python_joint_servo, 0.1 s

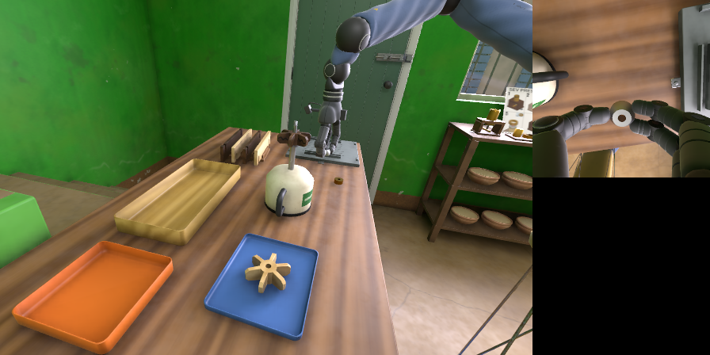R joints 131 42 -133 115 -66 22 -108, 693 -297 92, -1 0 -100, -12 -99 0, 29, tips 0 -27 158, 15 24 160, -15 24 160. Torso joints 523. Camera 584 529 394, 32 -84 -45, -92 -38 5
arm.servo_j([2.292, 0.740, -2.325, 2.008, -1.158, 0.377, -1.879])
arm.gripper.move(0.029)
arm.move_thumb(0.000, -0.027, 0.158)
arm.move_index(0.015, 0.024, 0.160)
arm.move_middle(-0.015, 0.024, 0.160)
torso.move(0.523)

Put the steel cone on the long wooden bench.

arm.servo_j([2.201, 0.755, -2.321, 2.018, -1.121, 0.281, -1.851])
arm.gripper.move(0.014)
arm.move_thumb(0.000, -0.021, 0.156)
arm.move_index(0.015, 0.019, 0.158)
arm.move_middle(-0.015, 0.018, 0.158)
